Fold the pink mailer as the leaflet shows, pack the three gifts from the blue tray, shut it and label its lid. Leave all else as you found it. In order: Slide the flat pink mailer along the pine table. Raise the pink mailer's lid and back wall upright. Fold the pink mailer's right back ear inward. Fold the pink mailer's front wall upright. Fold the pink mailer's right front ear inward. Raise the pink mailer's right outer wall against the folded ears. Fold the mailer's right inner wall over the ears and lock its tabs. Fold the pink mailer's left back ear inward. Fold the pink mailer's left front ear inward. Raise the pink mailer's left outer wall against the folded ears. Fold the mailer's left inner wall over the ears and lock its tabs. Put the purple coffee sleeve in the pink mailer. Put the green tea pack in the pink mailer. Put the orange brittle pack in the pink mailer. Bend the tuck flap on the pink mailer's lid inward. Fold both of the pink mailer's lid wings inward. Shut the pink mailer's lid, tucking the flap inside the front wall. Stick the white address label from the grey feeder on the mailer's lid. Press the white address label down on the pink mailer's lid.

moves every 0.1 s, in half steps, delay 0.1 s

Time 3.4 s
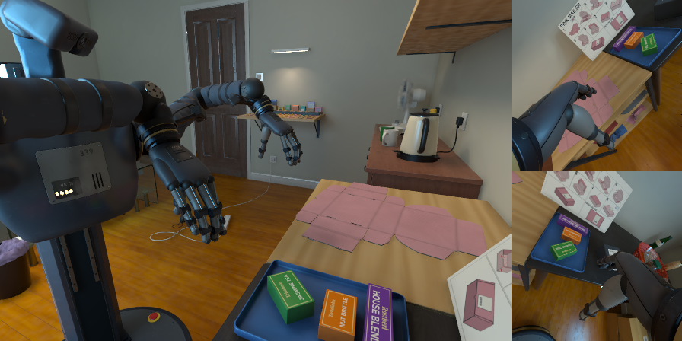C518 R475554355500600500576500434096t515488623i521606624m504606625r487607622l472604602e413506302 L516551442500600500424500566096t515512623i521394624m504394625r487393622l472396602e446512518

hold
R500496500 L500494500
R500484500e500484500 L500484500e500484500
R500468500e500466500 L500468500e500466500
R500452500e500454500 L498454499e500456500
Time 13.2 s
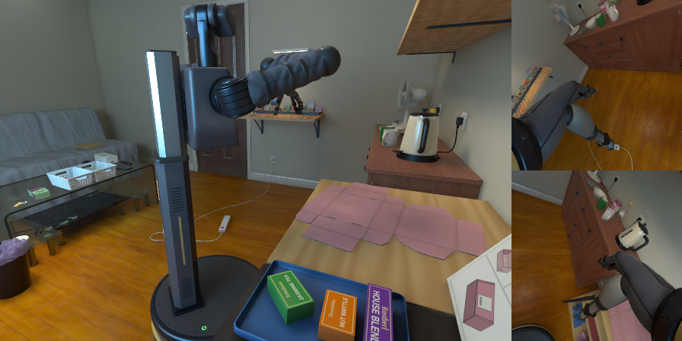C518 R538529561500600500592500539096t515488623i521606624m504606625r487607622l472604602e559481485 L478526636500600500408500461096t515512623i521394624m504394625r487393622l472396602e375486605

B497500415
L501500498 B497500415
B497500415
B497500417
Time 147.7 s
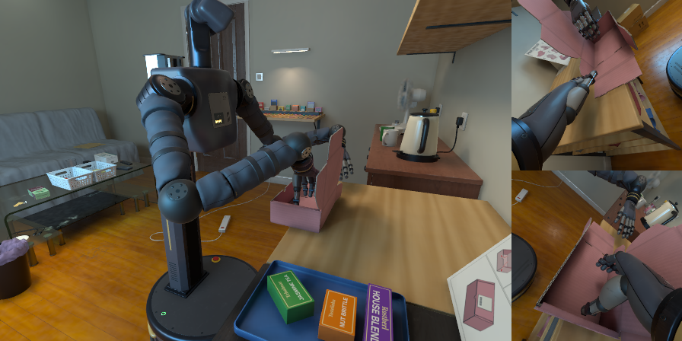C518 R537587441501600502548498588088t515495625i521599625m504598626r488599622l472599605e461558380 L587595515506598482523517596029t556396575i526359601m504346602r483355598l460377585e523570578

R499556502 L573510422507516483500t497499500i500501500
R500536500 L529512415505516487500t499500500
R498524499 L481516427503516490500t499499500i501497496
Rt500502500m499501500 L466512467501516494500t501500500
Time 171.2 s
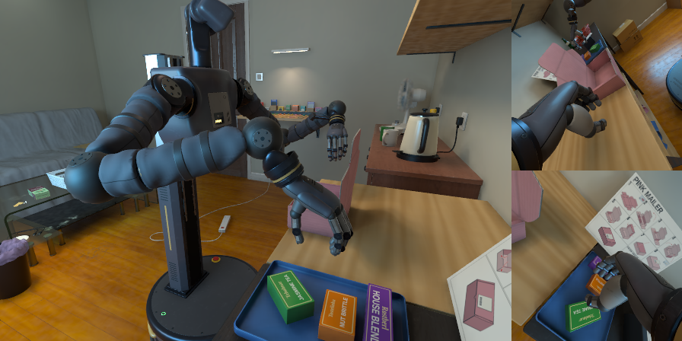C518 R532570358500600501596500473047t515516624i521578625m504578625r488579622l473581609e428538364 L576567503503598481531517593028t515475624i521431625m504432625r488431621l473429609e533562578

R601524401498524499500
R599522413497518501500
R565514449497508501500
R527504485
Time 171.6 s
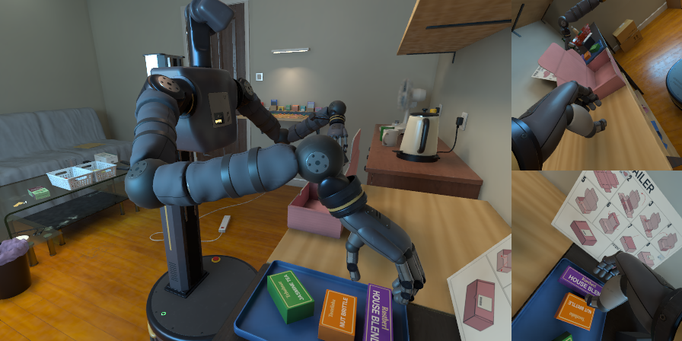C518 R551575338499600501591501458047t515516624i521578625m504578625r488579622l473581609e452543368 L576567503503598481531517593028t515475624i521431625m504432625r488431621l473429609e533562578

hold
hold
hold
R502502501
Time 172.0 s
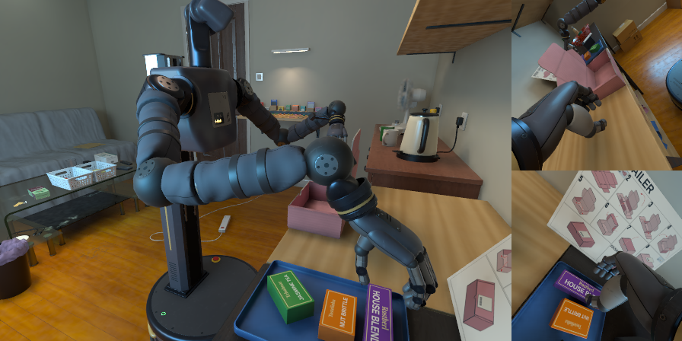C518 R553575338500600500591500458047t515516624i521578625m504578625r488579622l473581609e456543369 L576567503503598481531517593028t515475624i521431625m504432625r488431621l473429609e533562578

R502502501
R502500501 L498500503
hold
hold
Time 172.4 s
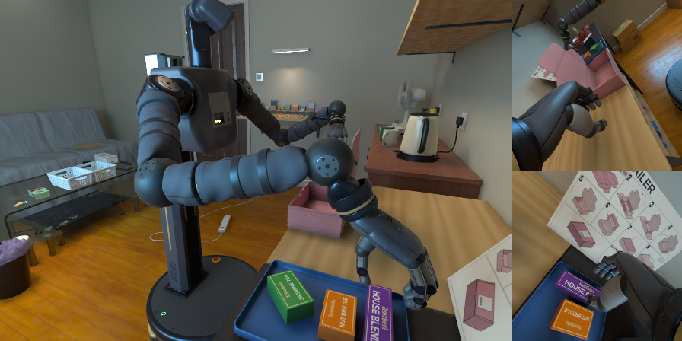C518 R553575338500600500591500458047t515516624i521578625m504578625r488579622l473581609e456543369 L576567503503598481531517593028t515475624i521431625m504432625r488431621l473429609e533562578

hold
R498530499
R496558500
R497560501
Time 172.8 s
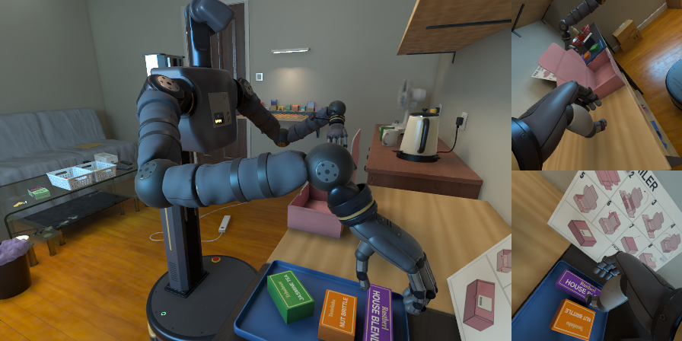C518 R553579338500600500591500458047t515516624i521578625m504578625r488579622l473581609e456543369 L576568503503598481531517593028t515475624i521431625m504432625r488431621l473429609e533562578

R500546500
R500536500
R498530499
R500520500
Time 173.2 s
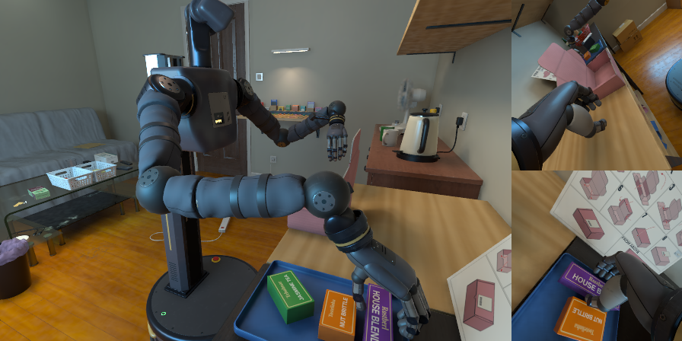C518 R553589338500600500591500459047t515516624i521578625m504578625r488579622l473581609e455547371 L576568503503598481531517593028t515475624i521431625m504432625r488431621l473429609e533562578

R500514500
hold
hold
Rt500504500i500496500m500496500r500496500l500497500
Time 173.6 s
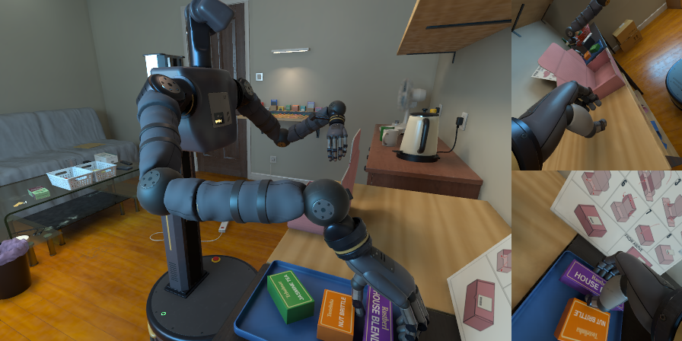C518 R553591338500600500591500459047t515516624i521578625m504578625r488579622l473581609e455548372 L576568503503598481531517593028t515475624i521431625m504432625r488431621l473429609e533562578

Rt500505500i500495500r500495500l500491500
R500500500i500495500m500495500r500495500l500496500
Rt500504500i500495500m500495500r500495500l500496500
Rt500499500i500499500m500499500r500495500l500496500
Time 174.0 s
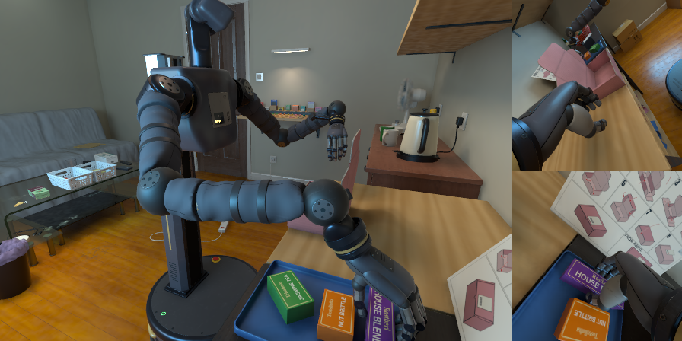C518 R553591338500600500591500458038t515520624i521573625m504573625r488573622l473575609e455548372 L576568503503598481531517593028t515475624i521431625m504432625r488431621l473429609e533562578

Rt500504500i500499500
Rt500509499i500498500r500499499
Rt500512498i500495499m500499499r500497499
Rt500510498r500497499
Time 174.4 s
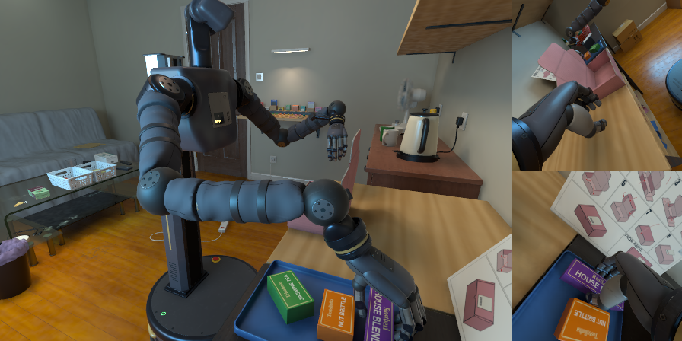C518 R553591338500600500591500459037t516521624i521573626m504573625r488572622l473571609e455548372 L576568503503598481531517593028t515475624i521431625m504432625r488431621l473429609e533562578

Rt500511498i500492498m500496499r500498499l500498500
Rm500496500r500498499
hold
hold
Rr500499500
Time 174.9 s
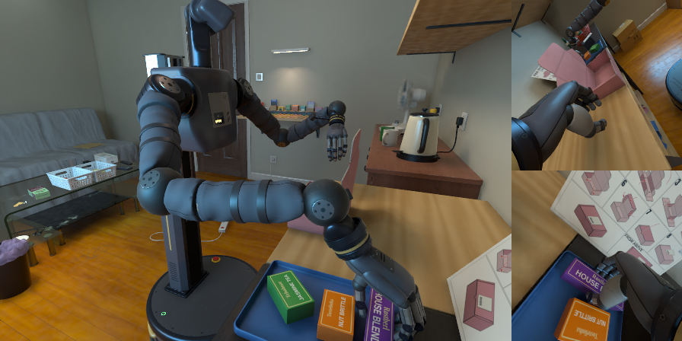C518 R553591338500600500591500459035t516521624i521571625m504571625r488571621l473570609e455548372 L576568503503598481531517593028t515475624i521431625m504432625r488431621l473429609e533562578

R500498500
R500482500
R500462500
R500438500e497474485 L500498500
R499428502
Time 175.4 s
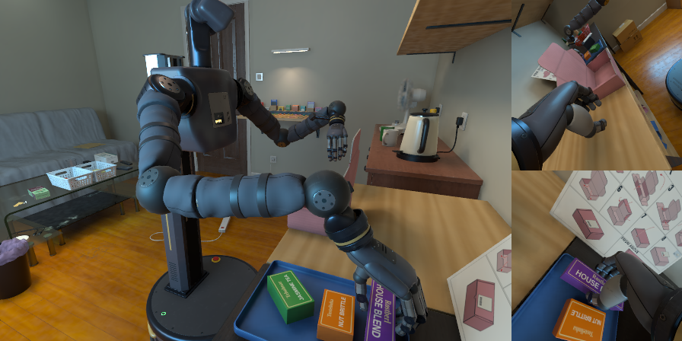C518 R553586338500600500591500458035t516521624i521571625m504571625r488571621l473570609e455547371 L576568503503598481531517593028t515475624i521431625m504432625r488431621l473429609e533562578

R498448499
hold
hold
hold
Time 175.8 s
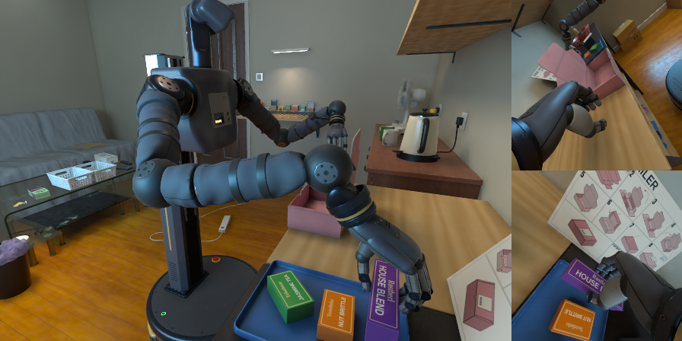C518 R553577338500600500591500458035t516521624i521571625m504571625r488571621l473570609e455543369 L576567503503598481531517593028t515475624i521431625m504432625r488431621l473429609e533562578

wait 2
R499498502
L497500501
R497498501
L499498502
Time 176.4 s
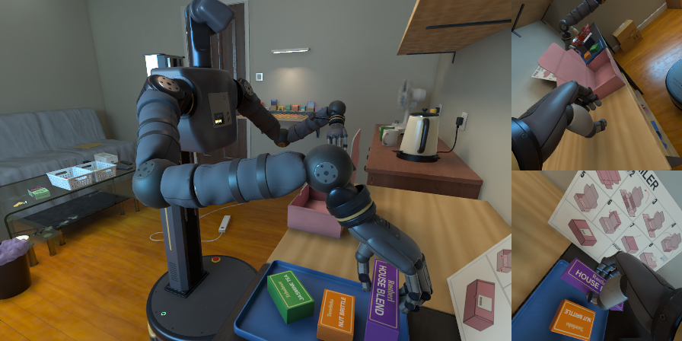C518 R553577338500600500591500459035t516521624i521571625m504571625r488571621l473570609e455543369 L576567503503598481531517593028t515475624i521431625m504432625r488431621l473429609e533562578

R500498500
hold
R484486521499500497500
R452462558498500495500
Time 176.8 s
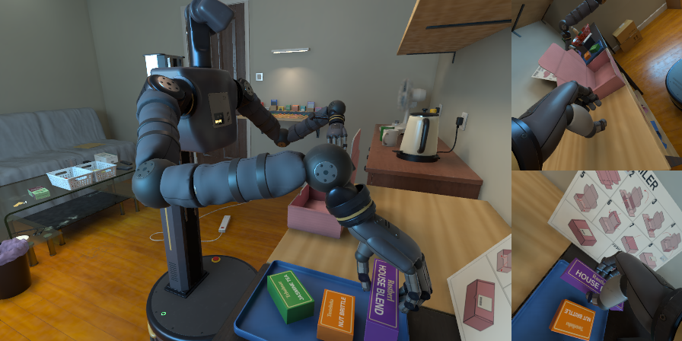C518 R552577338500600500591500458035t516521624i521571625m504571625r488571621l473570609e455543369 L576567503503598481531517593028t515475624i521431625m504432625r488431621l473429609e533562579

R428448588497500494500t499511498i499494499
R424454604497500494500
R430470610
R434486614499500497500
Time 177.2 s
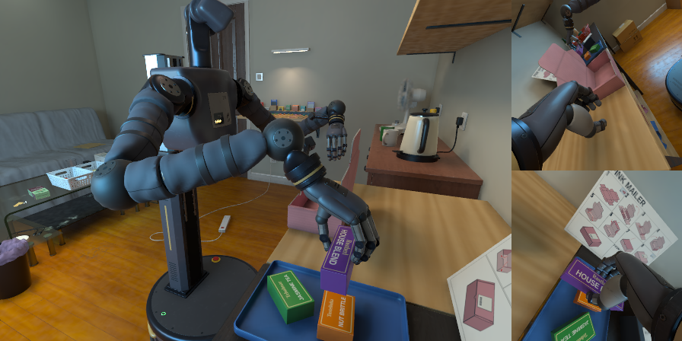C518 R538568357505600497591494458035t515521624i521572625m504572625r488571621l473569609e438543366 L575567503503598481531517593028t515475624i521431625m504432625r488431621l473429609e533562579

R435494620499500497500
R438498623501498498500
R450498626501498498500
R469500625
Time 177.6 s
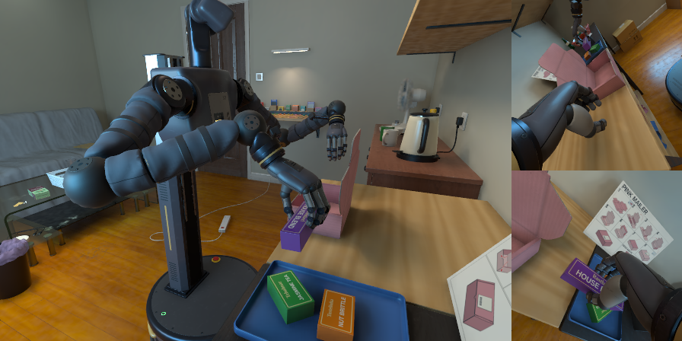C518 R525566382508600496591492459035t515521624i521572625m504572625r488571621l473569609e426541366 L575567503503598481531517593028t515475624i521431625m504432625r488431621l473429609e533562579

R499500621
R531500613
R555500611
R567500613
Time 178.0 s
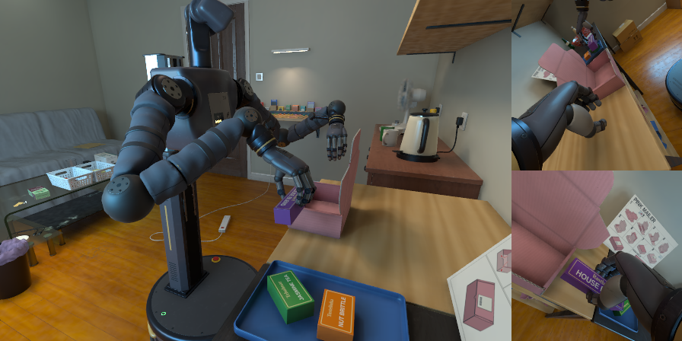C518 R526567407508600496591491459035t515521624i521572625m504572625r488571621l473569609e438552371 L575567503503598481531517593028t515475624i521431625m504432625r488431621l473429609e533562579

R572500616e640532569
R573500614e630518575 L500500500
R571500602502498501500e611510576
R566504587e590504569
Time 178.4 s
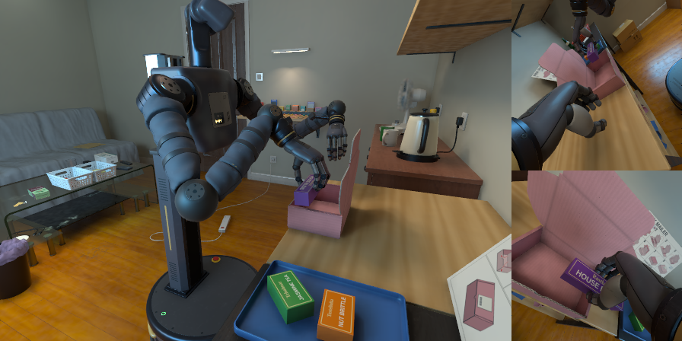C518 R541567431507600497591492459035t515521624i521572625m504572625r488571621l473569609e468560386 L576567503503598481531517593028t515475624i521431625m504432625r488431621l473429609e533562579

R560518565501500503500
R553544544501500503500
R540564522503500504500
R521574507
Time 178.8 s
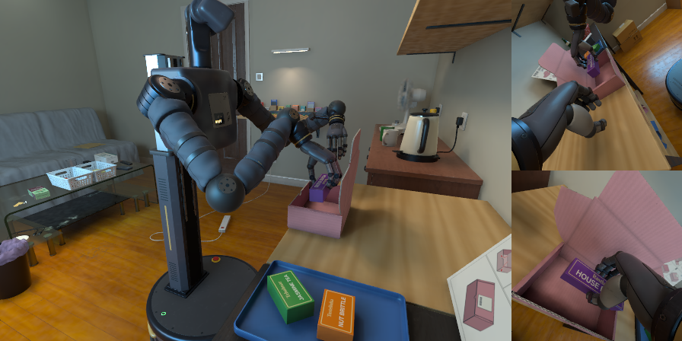C518 R554573444505600497591495459035t515521624i521572625m504572625r488571621l473569609e482561398 L576567503503598481531517593028t515475624i521431625m504432625r488431621l473429609e533562578

R508572498502500501500
R500564496502500501500
R499550497503500502500
R500536500
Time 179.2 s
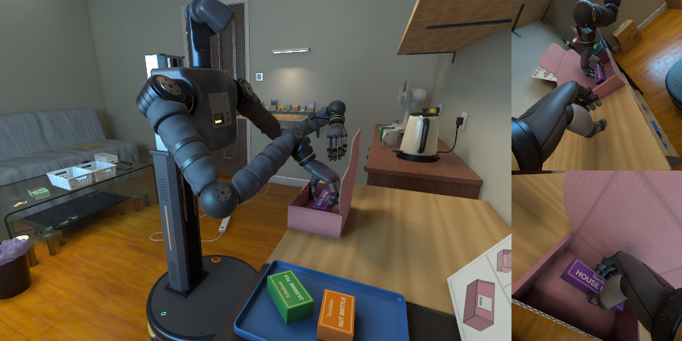C518 R555588444503600498591497459035t515521624i521572625m504572625r488571621l473569609e478566400 L576567503503598481531517593028t515475624i521431625m504432625r488431621l473429609e533562578

R500522500501500503500t499506499i500497499m500498499r500499500
R500510500t501500500i500499500m500499500r500499500
Rt500498500i500502500m500502500r500502500l500502500
Rt500498500i500503500m500503500r500503500l500503500
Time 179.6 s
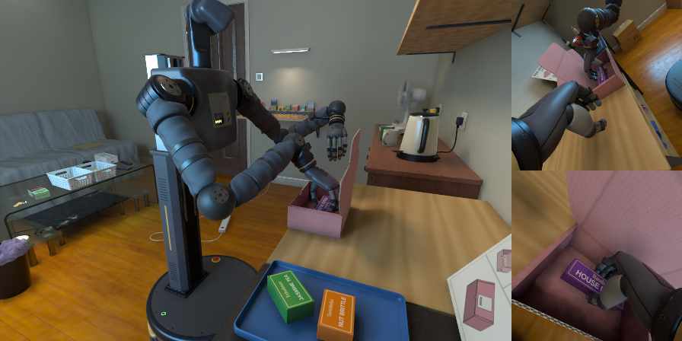C518 R556592444501600499591499459037t516520624i521572625m504572625r487571621l473570609e476567401 L576567503503598481531517593028t515475624i521431625m504432625r488431621l473429609e533562578

Rt500497500i500504500m500504500r500505500l500505500
Rt500496500i500504500m500504500r500504500l500504500
Rt500497500i500502500m500503500r500504500l500508500
Ri500501500
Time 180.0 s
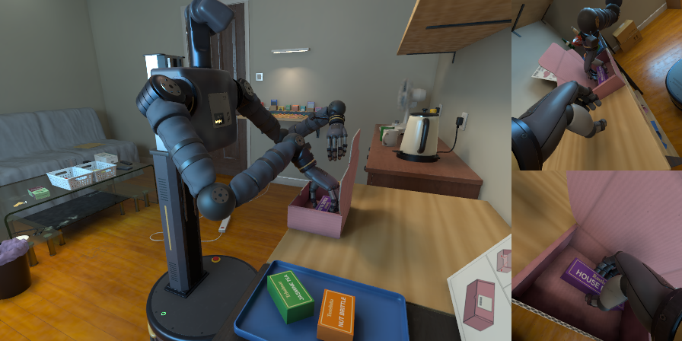C518 R556592444501600499591499459045t515516624i521577625m504577625r487576622l473575609e476567401 L576567503503598481531517593028t515475624i521431625m504432625r488431621l473429609e533562578

hold
hold
R498496499497500494500
R494490499490502481500e485500489
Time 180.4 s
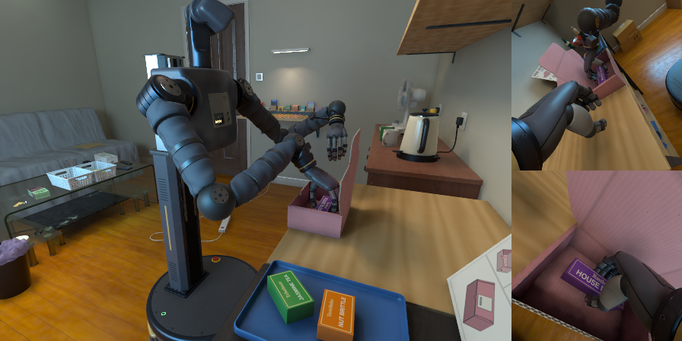C518 R556591444502600499591498459047t515516624i521577625m504578625r487578621l473580609e476567401 L576567503503598481531517593028t515475624i521431625m504432625r488431621l473429609e533562578

R488486500485504469500e477504487
R487484499482506462500
R488488500484504463500t500509500i500492500m500492500r500492500l500493500
R492494498486502472500t500503500i500499500m500499500r500494500l500494500
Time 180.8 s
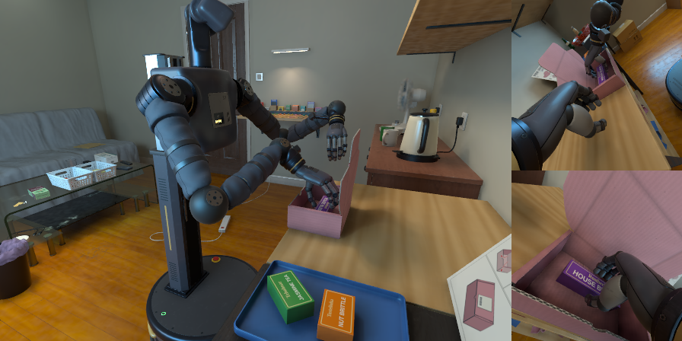C518 R554588443524596488587473458046t515516624i521577625m504577625r487578622l473580610e472569399 L576567503503598481531517593028t515475624i521431625m504432625r488431621l473429609e533562579

R496498495489500478500t500507499i500498500m500499500r500494500l500494500
R500500496489500478500t499504500i500496500m500495500r500495500l500497500
R505502496489500475500i500496500m500495500r500495500l500496500
R510502494487500474500t500503500i500496500m500495500r500496500l500496500
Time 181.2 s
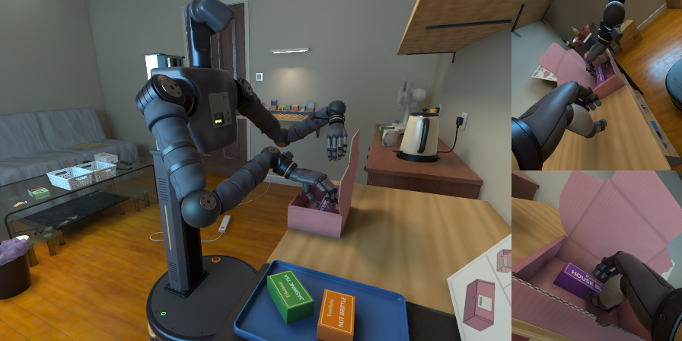C518 R554588442541589480580454461033t515523624i521571625m504571625r487569622l473573610e467570397 L576567503503598481531517593028t515475624i521431625m504432625r488431621l473429609e533562579

R518500489488500477500t500504500i500496500m500496500l500496500e495498493
R523502488492500482500t500502500i500499500m500499500e501494494
R525502489493500487500t500506499i500497500m500498500
R522502489496500491500t501511498i500495499m500497499
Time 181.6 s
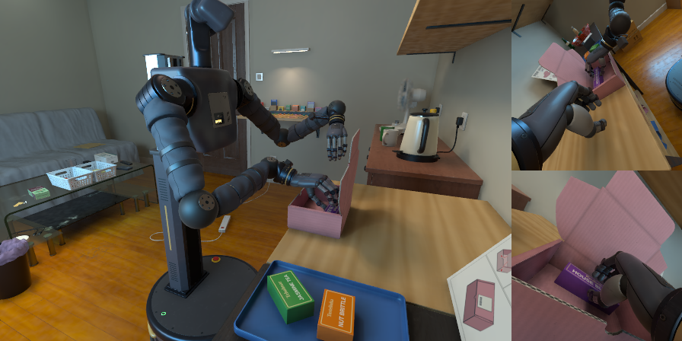C518 R559588440555580474571439465026t515526624i521568625m504568625r487566622l473568610e466570397 L576567503503598481531517593028t515475624i521431625m504432625r488431621l473429609e533562579

R511490492503496504500t501511498i500494499
R497472498511492522500m500497499r500497500l500497500
R483454506516488537500t499493502i500502501m500501501r500501500l500500499
R471446511519482547500t499491502r500501500l500501500e531462474
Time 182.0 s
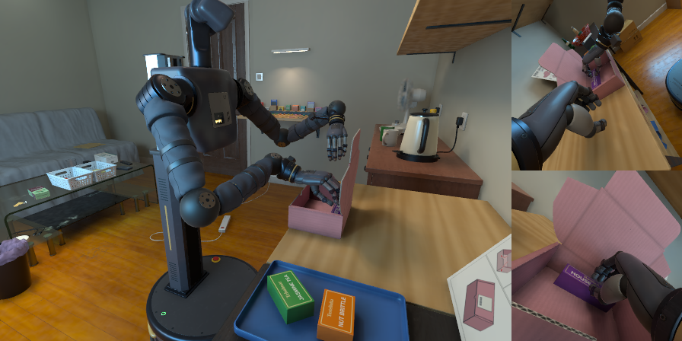C518 R560584439549585479577447466011t516537622i521562624m504564624r487565622l473567610e467569395 L576567503503598481531517593028t515475624i521431625m504432625r488431621l473429609e533562579

R459442512519476552500e534454468
R450444507516472553500e527452467
R443452491512472544500t500492500i500508500m500507500r500507500l500507500
R442464465506476526500t500484500i500516500m500515500r500515500l500513500
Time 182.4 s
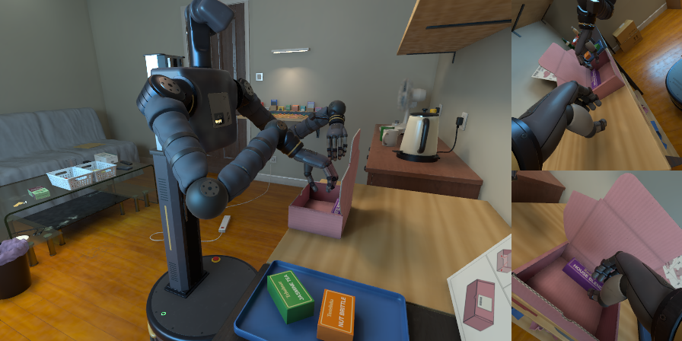C518 R550573442517598496596482477023t515528624i521566625m504566626r487567622l473569610e473560389 L576567503503598481531517593028t515475624i521431625m504432625r488431621l473429609e533562578

R439476434502482513500t500478500i500522500m500521500r500521500l499521499
R433484403501486507500m500516500r500516500l500515499
R429488385503488504500
R433492378502486501500l501502499
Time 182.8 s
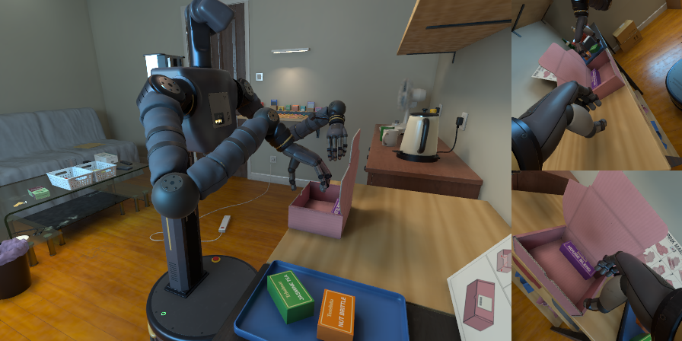C518 R536568426508600499599492490066t515506625i521588626m504588626r487588622l472590609e460553376 L576567503503598481531518593028t515475624i521431625m504432625r488431621l473429609e533562579

R453496375501482498500l500501500
R479500369499478493500e372412463
R496502365500476488500
R498500361501474487500
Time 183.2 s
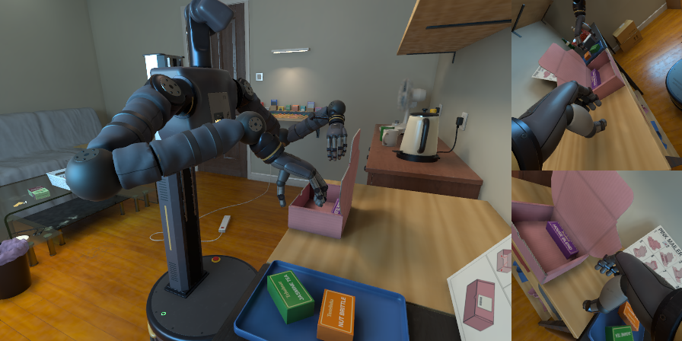C518 R528567398511599500599489504069t515504624i521589626m504589626r487589622l472592608e429537364 L576567503503598481531518593028t515475624i521431625m504432625r488431621l473429609e533562579

R483504367501474489500
R461512373501474494500
R447526378501474498500
R442538383501474498500
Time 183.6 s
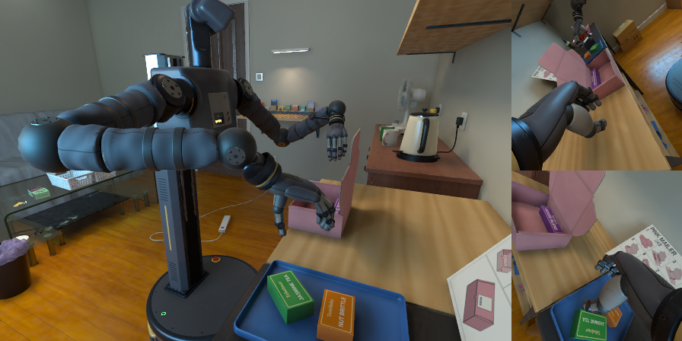C518 R523569370516599504596483522069t515504624i521589626m504589626r487590622l472591608e415523362 L576567503503598481531518593028t515475624i521431625m504432625r488431621l473429609e533562579

R456534411501480498500
R478518458
R495504493498496499500
hold
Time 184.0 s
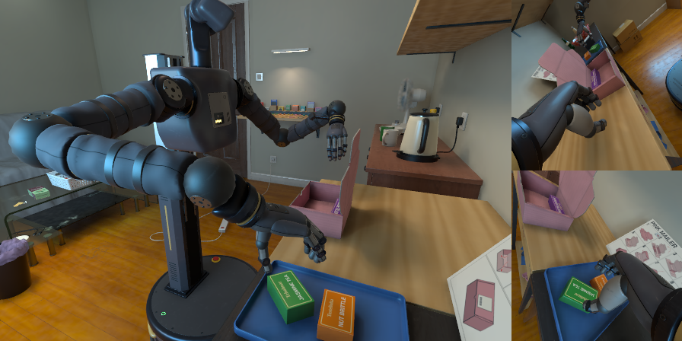C518 R516575355517598507593482533069t515504624i521589626m504589626r487590622l472591608e411521363 L576567503503598481531517593028t515475624i521431625m504432625r488431621l473429609e533562579

hold
hold
R500536500501500503500t500499500i500502500m500502500r500502500l500501500
R502568501
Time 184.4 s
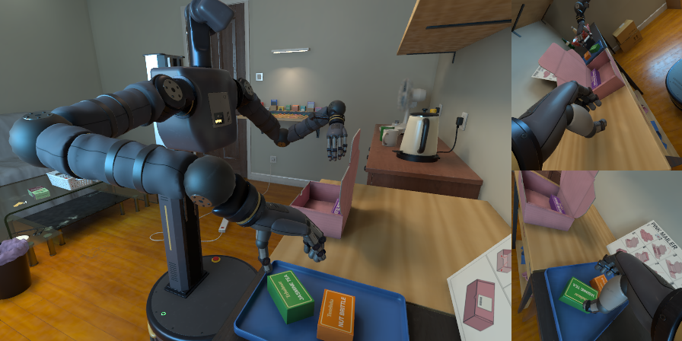C518 R516575355517598506593482533070t515504624i521589626m504589626r487590622l472592608e411521363 L576567503503598481531517593028t515475624i521431625m504432625r488431621l473429609e533562579

R502574501499498502500i500501500r500501500
R501558498
R500544500
R499532502
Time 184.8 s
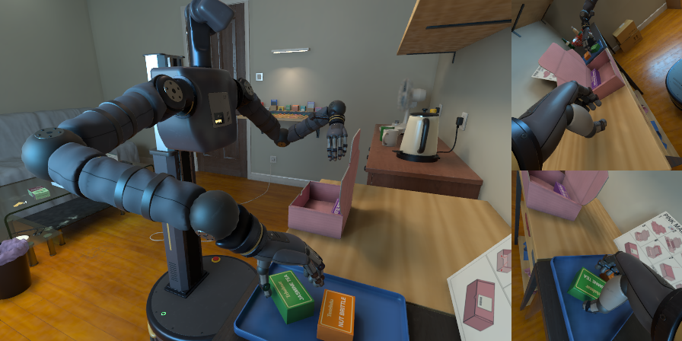C518 R516590355516599506592483534072t515504624i521591626m504591626r487591622l473591609e414527363 L576567503503598481531517593028t515475624i521431625m504432625r488431621l473429609e533562579

R499516502
R500504500
hold
Rt500504500i500497500m500496500r500496500l500496501
Rt500512500i500489500m500488500r500488500l500488501
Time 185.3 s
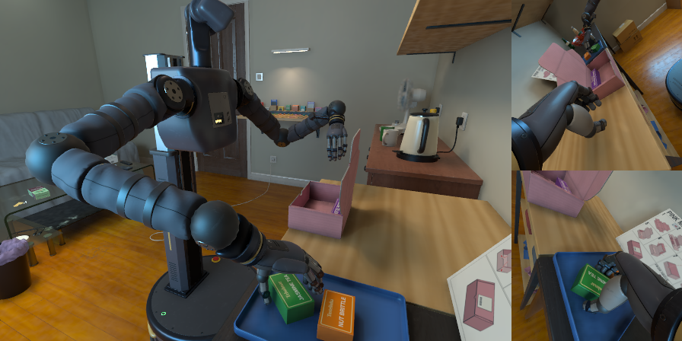C518 R516593355516599506593483534072t515504624i521590626m504591626r487591622l473591609e414530364 L576567503503598481531517593028t515475624i521431625m504432625r488431621l473429609e533562579

Ri500489500m500488500r500488500
Rt500501500i500501500m500500499r500495500l500498499
Rt500504500i500499500m500500499r500497500l500500499
Rt501509499i500497499m500499499r500498500
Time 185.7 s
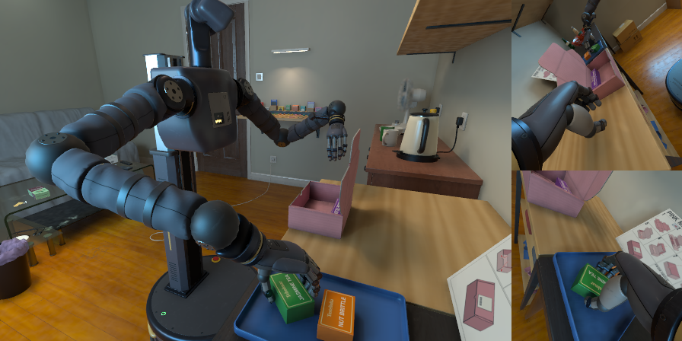C518 R516593355516599506593483534057t515511625i521584626m504583625r487581622l473581610e414530364 L576567503503598481531517593028t515475624i521431625m504432625r488431621l473429609e533562579

Rt501512499i500494500m500496500
Ri500496500
Rt500511499i500493500m500495500l499497500
hold
Rr501497499
Rt499512498
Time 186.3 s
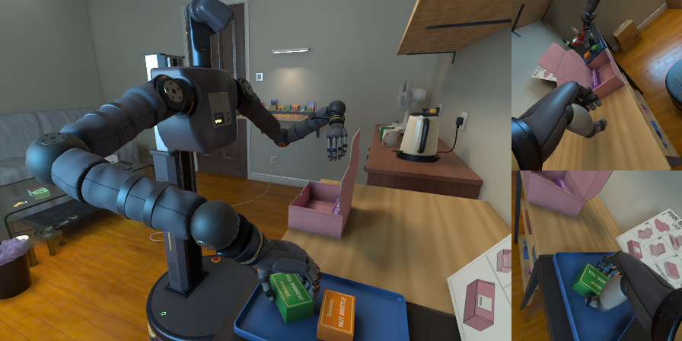C518 R516593355516599506593483534051t516514625i521581626m504580625r487580622l472577609e414530364 L576567503503598481531517593028t515475624i521431625m504432625r488431621l473429609e533562579

R500498500
R500482500
R500462500
R500438500
R500428500
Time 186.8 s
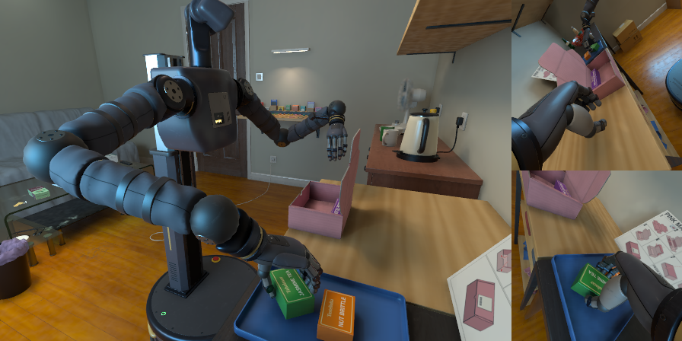C518 R516589355516599506592483534051t515514624i521580626m504580625r488580621l472577609e414528363 L576567503503598481531517593028t515475624i521431625m504432625r488431621l473429609e533562579

R499450502
R500482500
R500498500
hold
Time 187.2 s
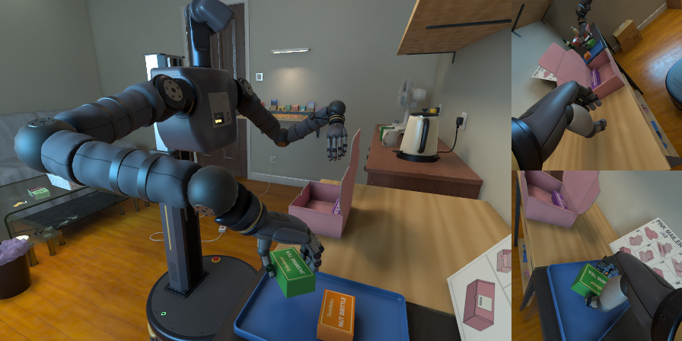C518 R516579355516599506593483534051t515514624i521580626m504580625r488580621l472577609e412523363 L576567503503598481531517593028t515475624i521431625m504432625r488431621l473429609e533562579

R499492506500498500500
R499460538500484500500
R499430575500470500500
R505438601500460500500
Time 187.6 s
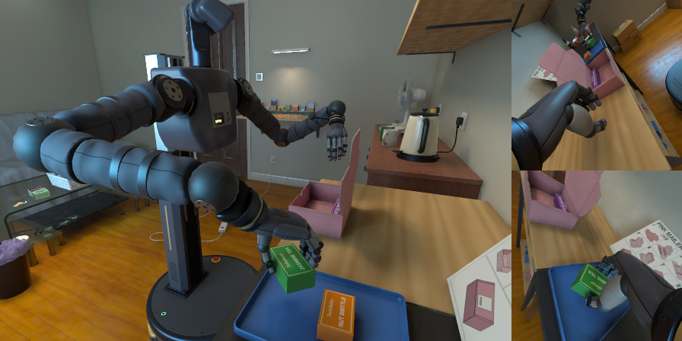C518 R516576358515599507591483538051t515514624i521580626m504580625r488580621l472577609e412522363 L576567503503598481531517593028t515475624i521431625m504432625r488431621l473429609e533562579

R513468615500456500500
R525488624502456501500e550542496
R534496627502458501500m501496499r500499500e565550498
R544498626500464500500
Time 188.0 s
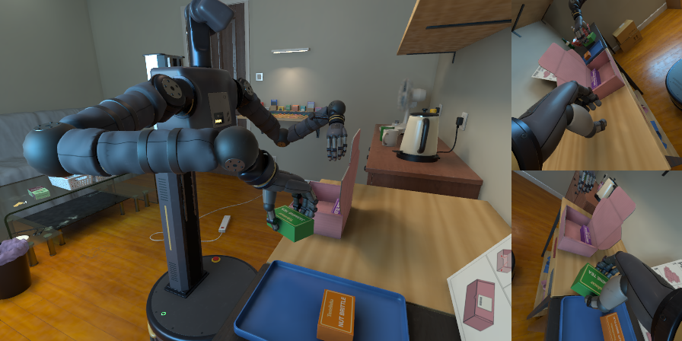C518 R518567382513599511575483564051t515514624i521580626m504580625r488580621l472577609e417526362 L576567503503598481531517593028t515475624i521431625m504432625r488431621l473429609e533562579

R552498623500472500500
R559500620500478500500
R562500619501480498500
R565500617503484499500
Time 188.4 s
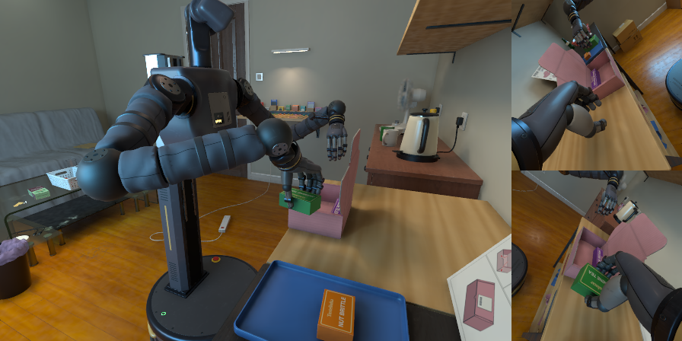C518 R529567409509599513559484579051t515514624i521580626m504580625r488580622l472577609e437538364 L576567503503598481531517593028t515475624i521431625m504432625r488431621l473429609e533562579

R566500615502486501500
R563502613500488500500e608520540
R559502607501490498500
R552504596501490498500
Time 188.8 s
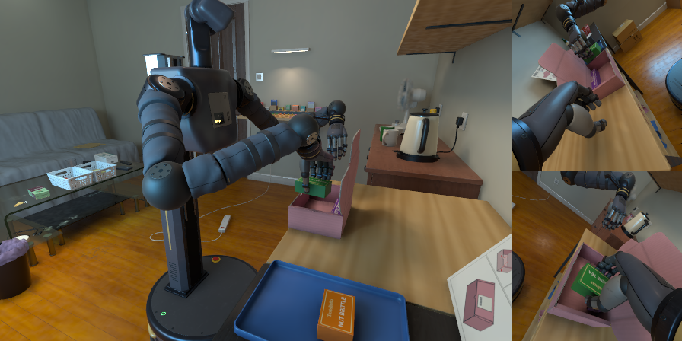C518 R542567434507599514550484585051t515514624i521580626m504580625r488580622l472577609e461545372 L576567503503598481531517593028t515475624i521431625m504432625r488431621l473429609e533562579

R544512584501490498500
R534534562
R522558542501496498500
R509572521
